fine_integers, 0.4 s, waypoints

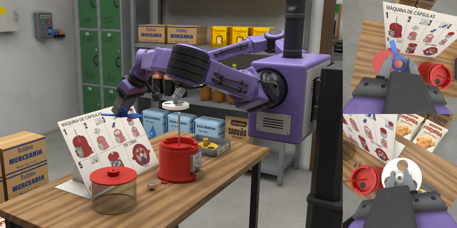R 597 -149 1035, 44 37 -82, 65 -76 1, 23. L 537 296 1086, 58 -3 -82, -5 -100 0, 41. Base. Camera -351 1366 1420, 52 -82 -25, -84 -54 0
59718,-14893,103464,-26405,-9773,-8427,2285,53690,29609,108647,29763,-808,9442,4079,0,0,0

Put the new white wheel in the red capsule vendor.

50338,-1870,108740,-23041,-14573,-7284,0,53675,29623,108657,29757,-809,9452,3080,-3,-2,-1
